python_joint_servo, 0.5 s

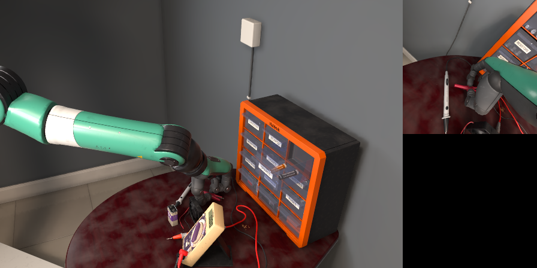R joints -18 28 52 32 -54 -56, 687 309 -1, 2 3 -100, 49 87 3, 0, tips 24 43 133, 34 68 134, 9 56 78. Camera 926 -356 610, -33 80 -50, 93 38 0
arm.servo_j([-0.315, 0.497, 0.909, 0.552, -0.946, -0.969])
arm.gripper.move(0.000)
arm.move_thumb(0.024, 0.043, 0.133)
arm.move_index(0.034, 0.068, 0.134)
arm.move_middle(0.009, 0.056, 0.078)

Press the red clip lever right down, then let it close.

arm.gripper.move(0.002)
arm.move_thumb(0.024, 0.041, 0.132)
arm.move_index(0.035, 0.071, 0.134)
